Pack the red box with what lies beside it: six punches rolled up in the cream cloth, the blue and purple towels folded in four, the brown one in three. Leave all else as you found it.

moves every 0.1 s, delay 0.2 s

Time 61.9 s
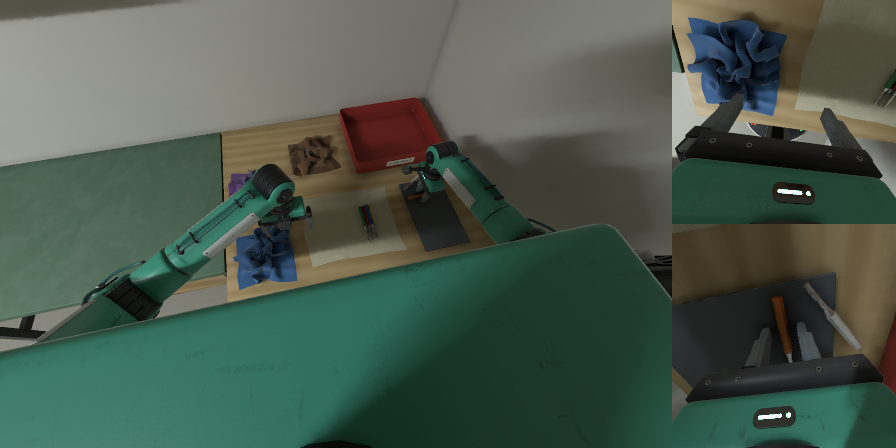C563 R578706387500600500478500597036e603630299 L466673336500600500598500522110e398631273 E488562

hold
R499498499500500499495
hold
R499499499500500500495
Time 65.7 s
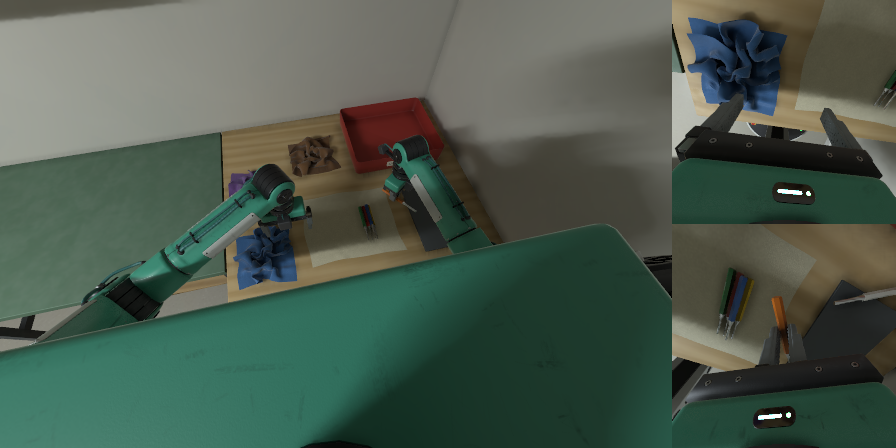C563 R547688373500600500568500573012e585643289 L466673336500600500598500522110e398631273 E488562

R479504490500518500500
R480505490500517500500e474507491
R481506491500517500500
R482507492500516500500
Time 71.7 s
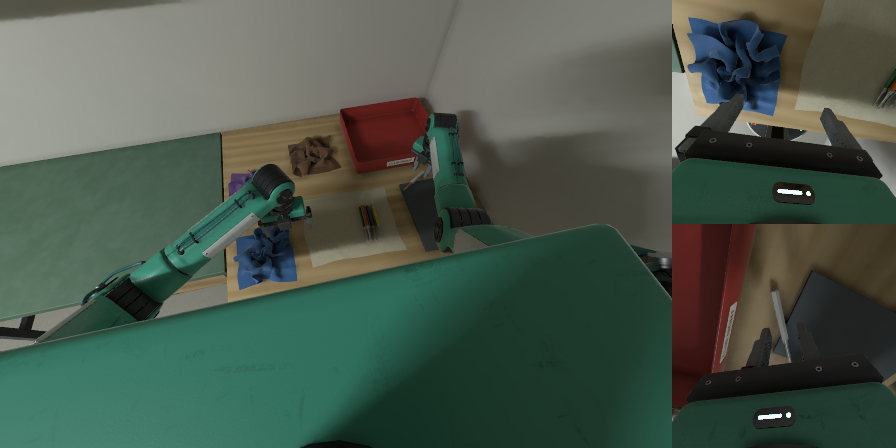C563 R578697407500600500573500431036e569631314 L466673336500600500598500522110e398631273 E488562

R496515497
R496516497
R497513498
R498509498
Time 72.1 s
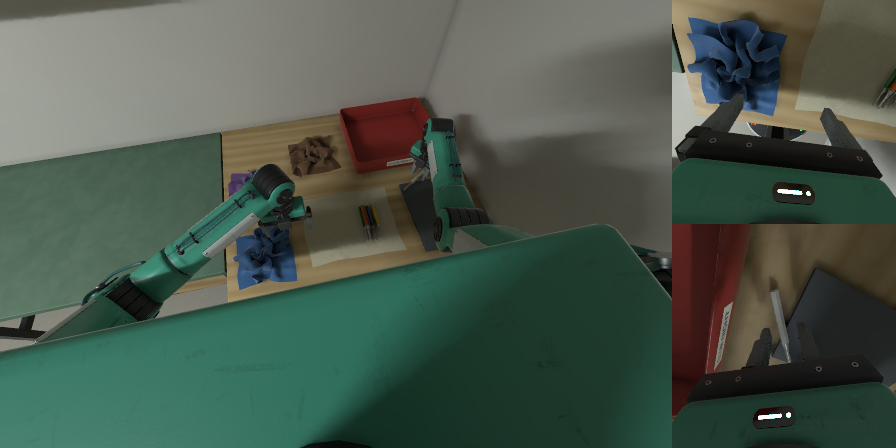C563 R577701406500600500573500432036e568631314 L466673336500600500598500522110e398631273 E488562

hold
hold
hold
hold
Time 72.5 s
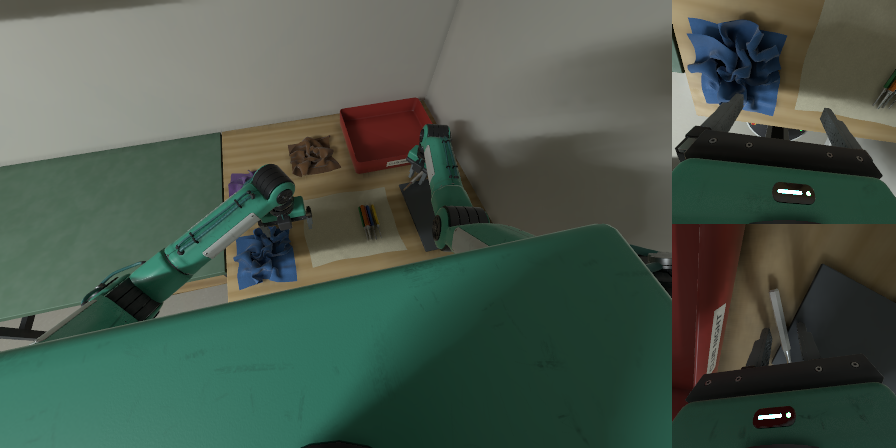C563 R576706406500600500573500432036e568631315 L466673336500600500598500522110e398631273 E488562

R500499498500500500495
hold
hold
R500498499500500500495
hold
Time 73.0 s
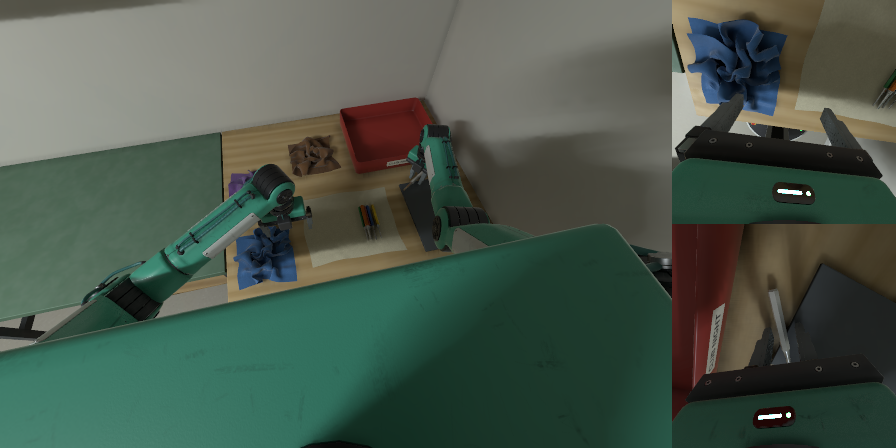C563 R576707406500600500573500432031e568631315 L466673336500600500598500522110e398631273 E488562

R499498499500500500495
hold
R499499499500500500495
hold
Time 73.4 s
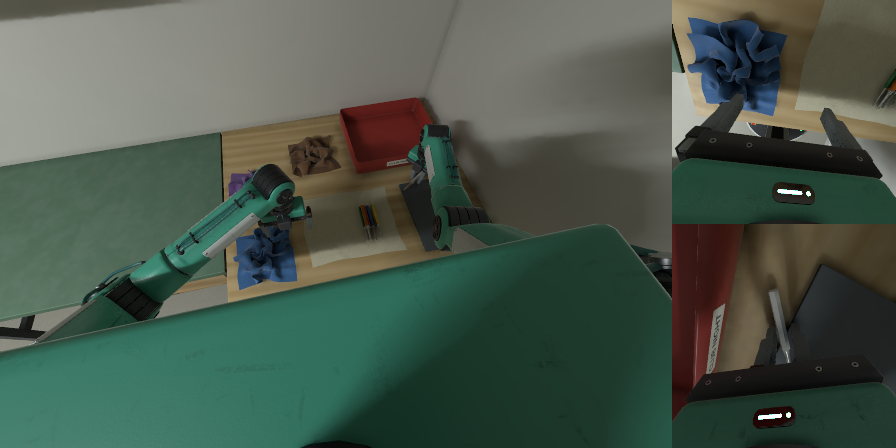C563 R576706406500600500573500432021e568631315 L466673336500600500598500522110e398631273 E488562

R500498499501500500495
hold
R500499498500500500497
hold
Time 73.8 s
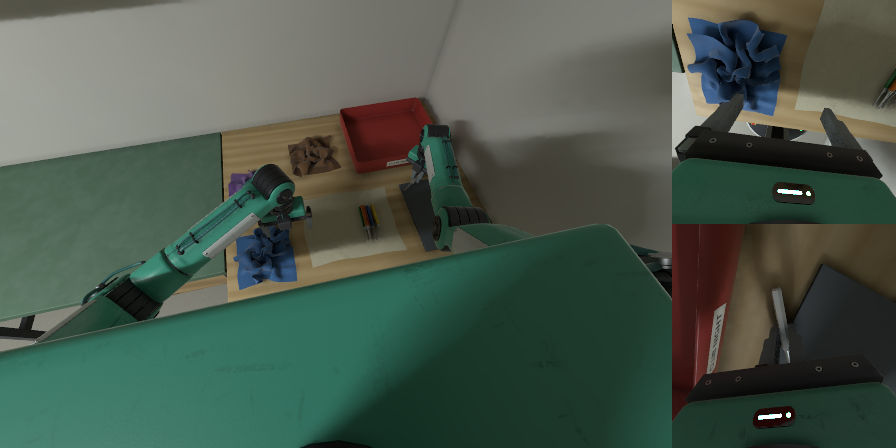C563 R576706406500600500573500432012e568631315 L466673336500600500598500522110e398631273 E488562

R500498499500500499497
R500498499500500499497
R499498499500500500497
R499498499500500500497
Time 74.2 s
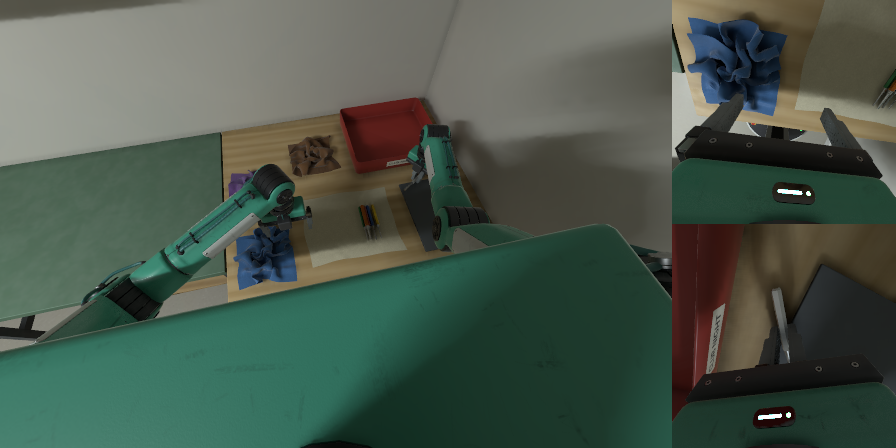C563 R576706406501600500573500432012e568631315 L466673336500600500598500522110e398631273 E488562

R499498499500500500497
R500498499500500500497
R500497498500500500497
R499492498500500500497
R498487497501500500497
R496482495501500500497
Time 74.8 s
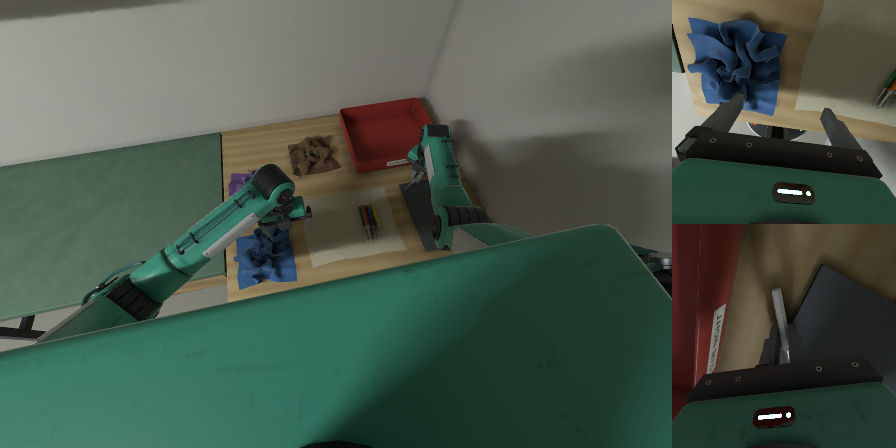C563 R576706406501600500573499432012e568631315 L466673336500600500598500522110e398631273 E488562

R493481492500500500497
R489480490500495500497
R486482487501490500497
R483483484502487499497
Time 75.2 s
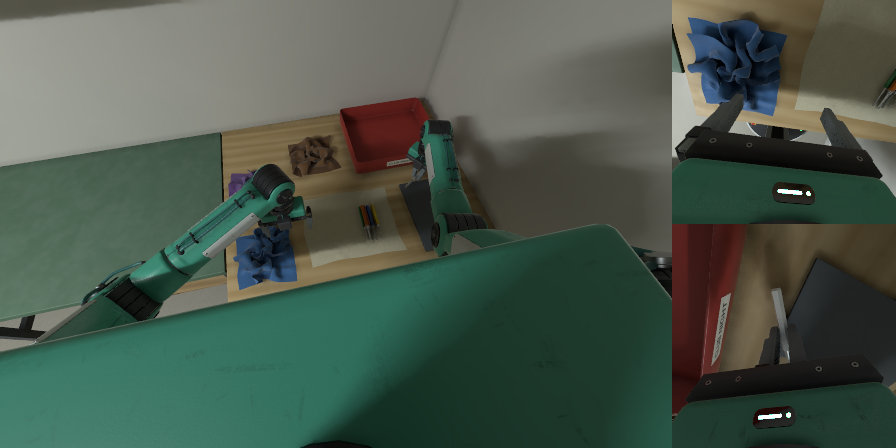C563 R574700404500600500573500432012e567633312 L466673336500600500598500522110e398631273 E488562

R481485481502486499497
R478487479502485500497
R477490478502485500497
R476492477502484499497
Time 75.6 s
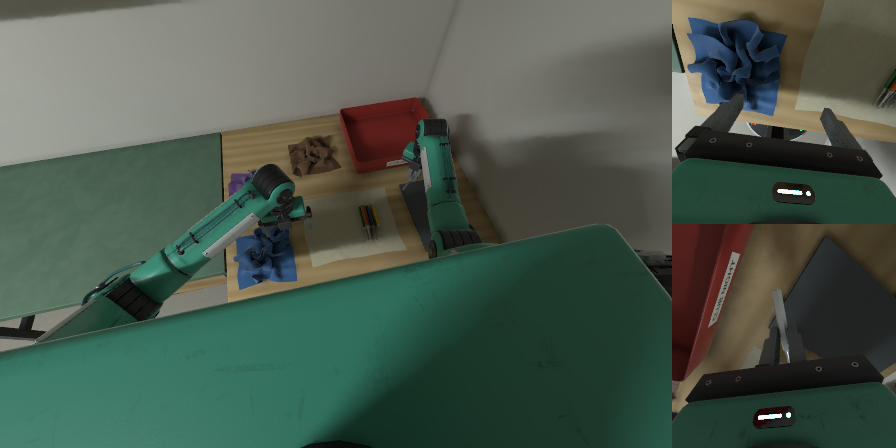C563 R568693398501600503584501445012e566639303 L466673336500600500598500522110e398631273 E488562

R474494476502484499497
R474496475502483499497
R474497476502483500497
R474499476502484500497
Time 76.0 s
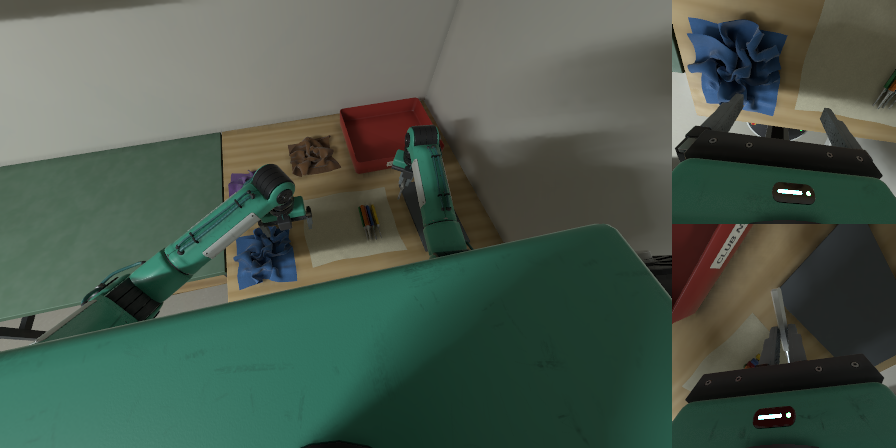C563 R557690389501600506594501467012e566644293 L466673336500600500598500522110e398631273 E488562

R474501476502484499497
R475503476502484499497
R475504477502484500497
R477506478502485500497
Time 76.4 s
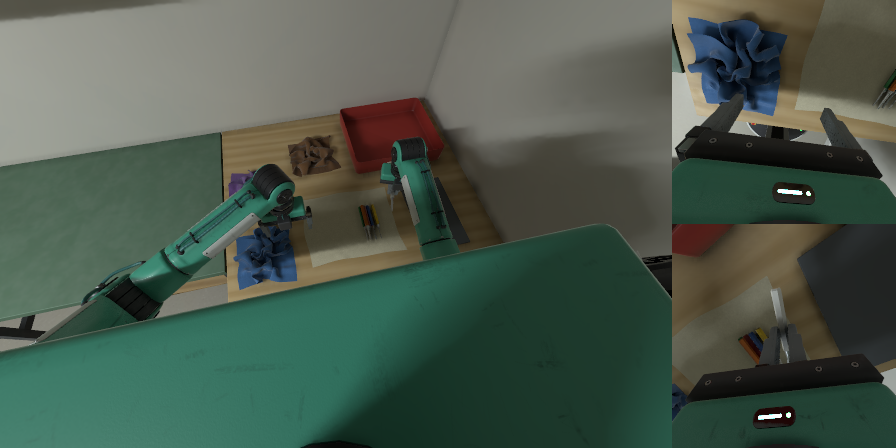C563 R546690379500600510600501490012e566648283 L466673336500600500598500522110e398631273 E488562

R479508480502486500497
R481511482502488500497
R482512484502490500497
R486513486501495500497
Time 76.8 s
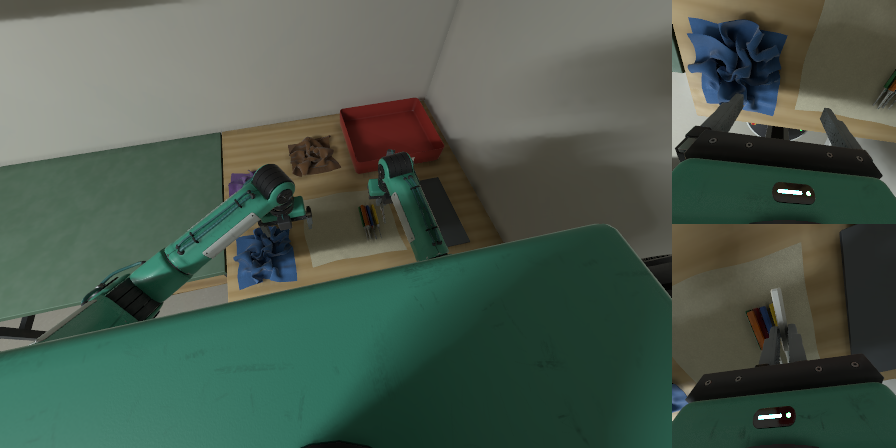C563 R537692370498599512599500510012e567650275 L466673336500600500598500522110e398631274 E488562

R490514489500499500497
R494514493500500500497
R496513496500500500497
R498507497500500500497
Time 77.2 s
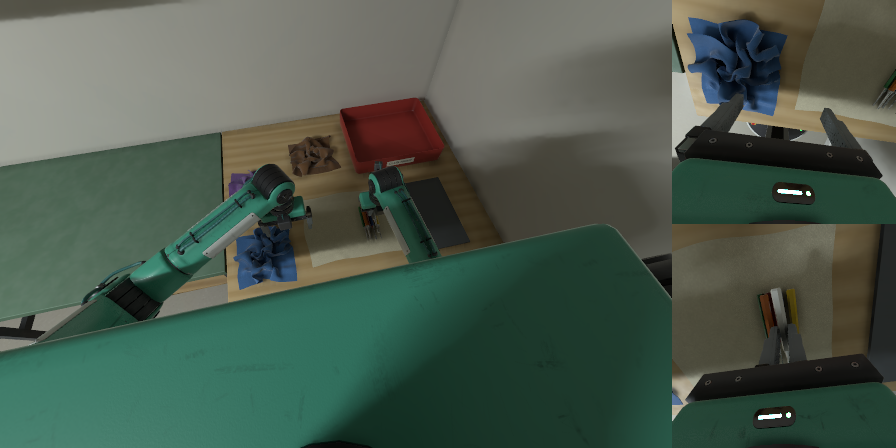C563 R530699364497599514598500522012e566651270 L466673336500600500598500522110e398631274 E488562

R500502498500500500497
R501499499500500500497
R501499499500500500497
R500499499500500500506
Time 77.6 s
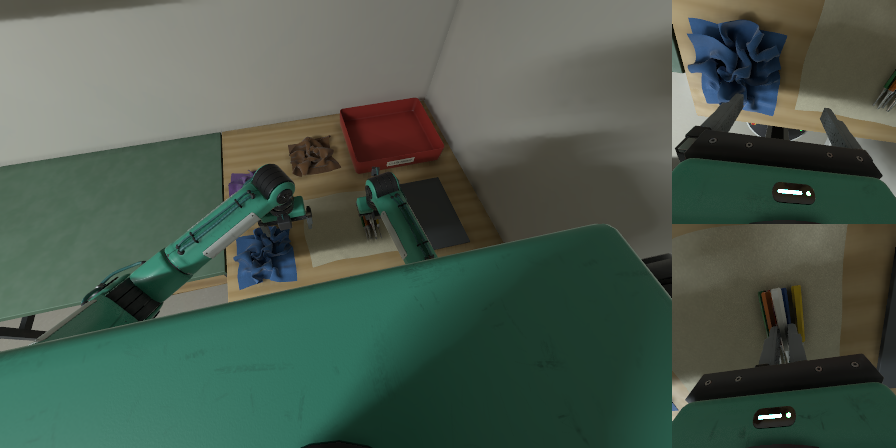C563 R529702363497599514598500522012e566651269 L466673336500600500598500522110e398631274 E488562

hold
hold
hold
hold
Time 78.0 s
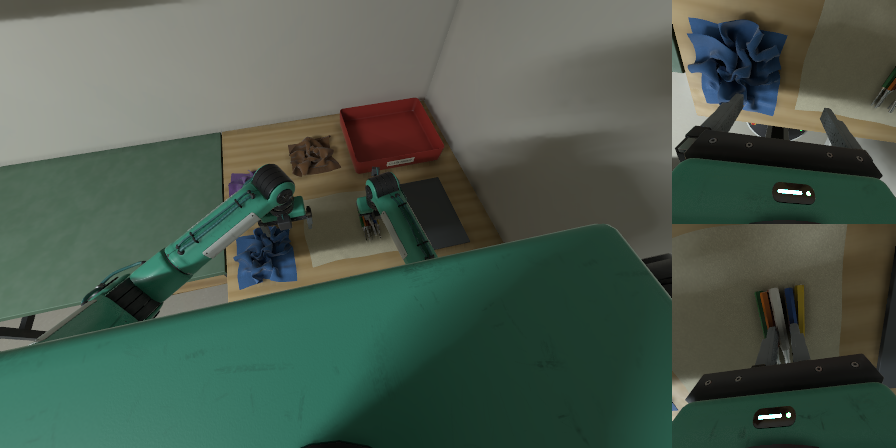C563 R529703363497599513598500522018e566651269 L466673336500600500598500522110e398631274 E488562

hold
hold
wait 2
R501495499 L494499497
R501491499499500500500 L487498494
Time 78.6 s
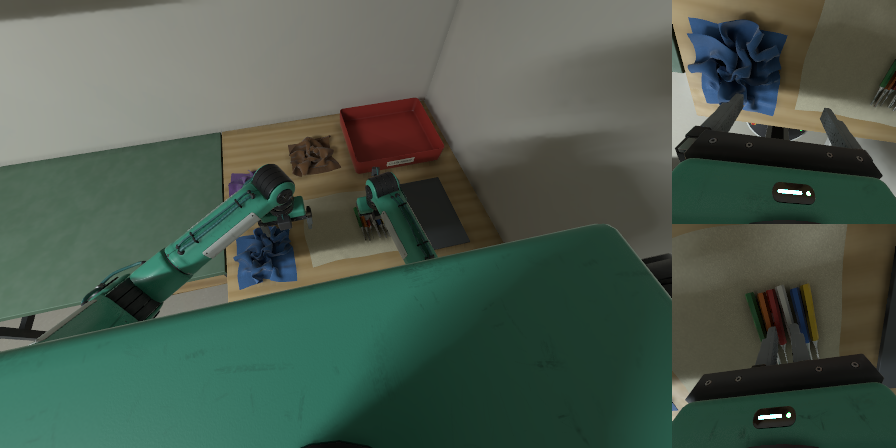C563 R529703363497599513598500522018e566651270 L466673336500600500598500522110e398631274 E488562

R503489500498500500500 L481498491
R505488500498500499500 L478498490
R509488500498500499500 L475498489
R512489501498500499504 L473498488
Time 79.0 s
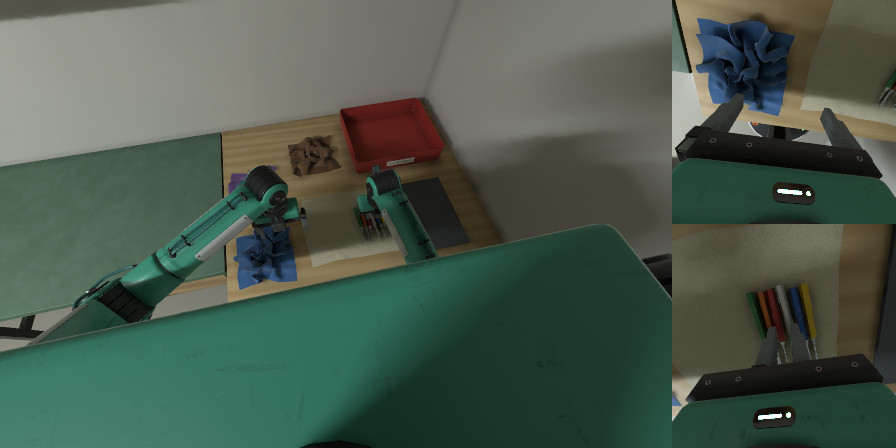C563 R530700363497599512598500522018e566651270 L462673335500600500598500522110e394631271 E488562

R515492502497500500500 L470498487
R517495502497500500504 L469497487
R518498501497500499500 L469497487
R518501501497500499503 L469497487
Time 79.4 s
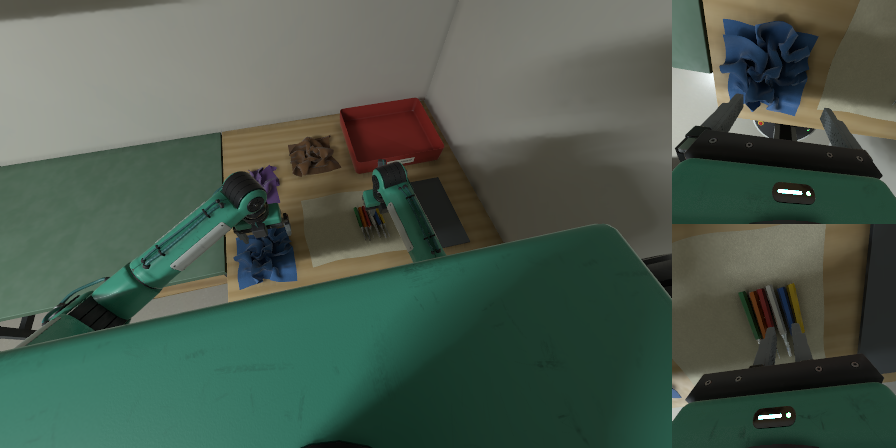C563 R535696364498600508598500522022e568651273 L450672330501600500598500522110e385629264 E488562

R516504502497500499500 L470498487
R515507501497500499500 L472498487
R512509501 L474498488
R509510500498500500500 L476498490501500501500e482488487
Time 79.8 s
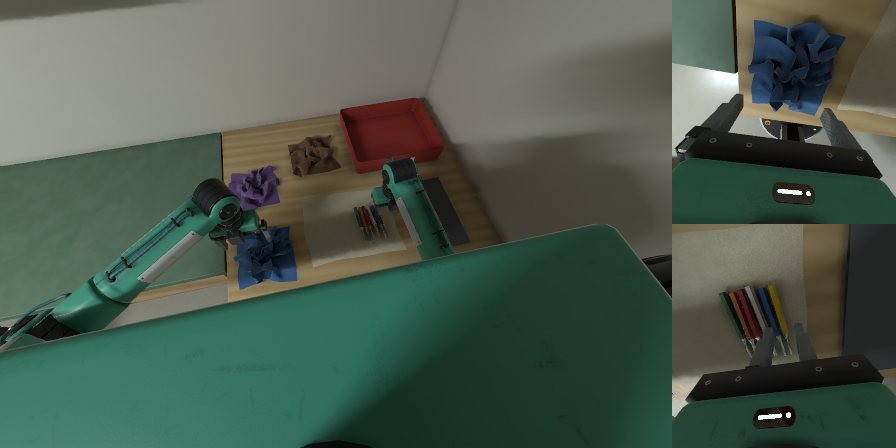C563 R542696365499600504598500522029e572650275 L437671325501600500598499522110e375625255 E488562

R505509500498500500500 L480498491
R502507500 L485498493
R501504499 L492498496
hold
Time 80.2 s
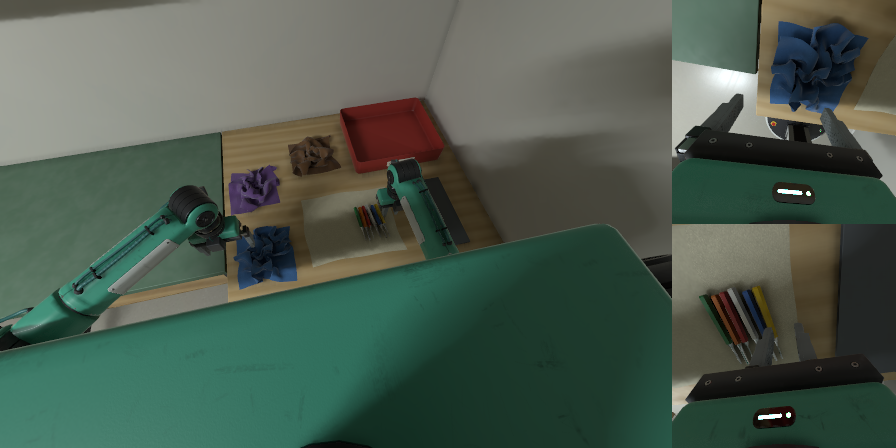C563 R546700365500600501598500522029e573649276 L428671321500600501598500522110e367620248 E488562

hold
hold
hold
hold
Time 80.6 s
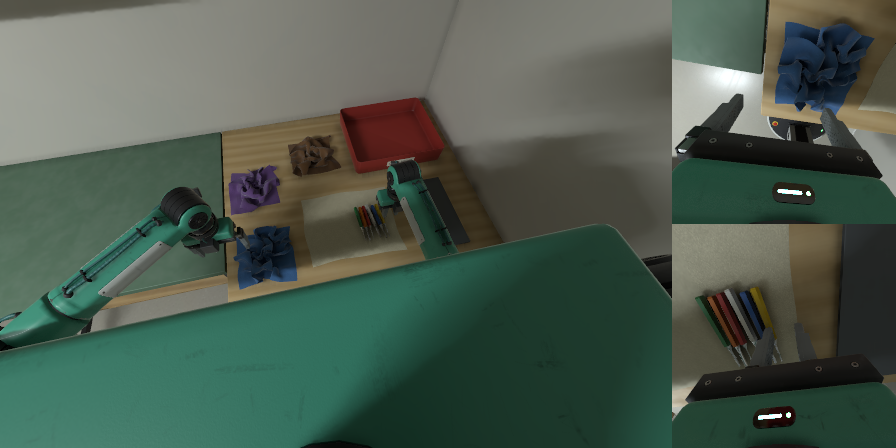C563 R546702365500600500598500522029e573649276 L424670320500600501598500522110e366619247 E488562

hold
L502499500
hold
L501500499
hold
R501500500
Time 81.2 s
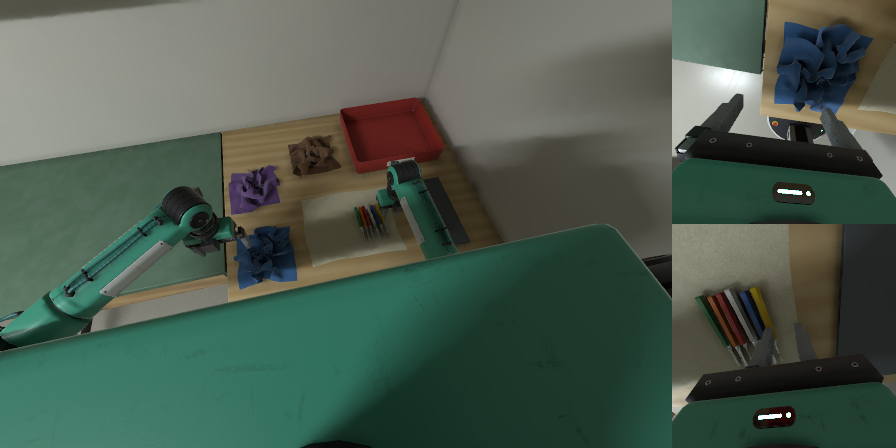C563 R546702365500600500598500522029e573649276 L425670320500600501598500522110e366619247 E488562

R504503502
R508506504
R507508505
R505509505
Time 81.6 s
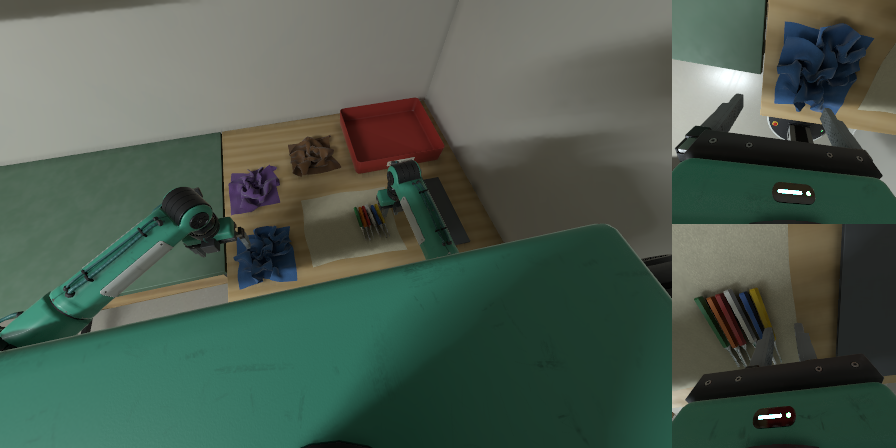C563 R547702366500600500598500522029e573649277 L425671320500600501598500522110e366619247 E488562

R503508503
R501506501
R498504500500500500500
R496502498
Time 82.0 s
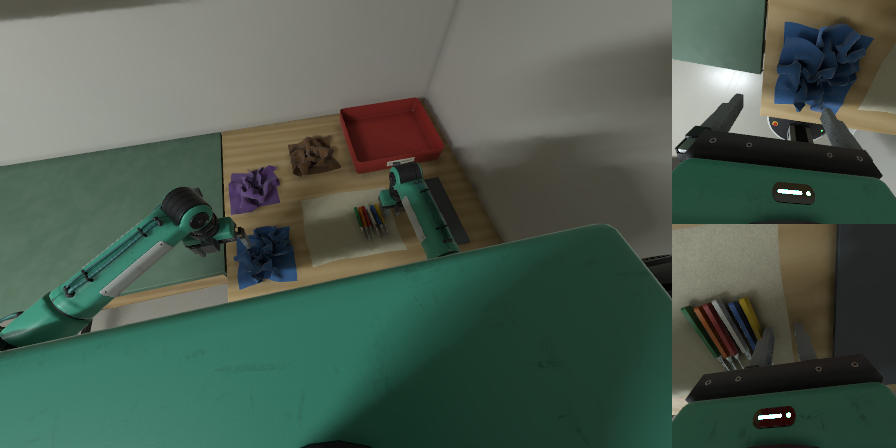C563 R549706368500600500598500522029e574649278 L425671320500600500598500522110e366619247 E488562

R495500498
R495499498
R496499498
R496499498
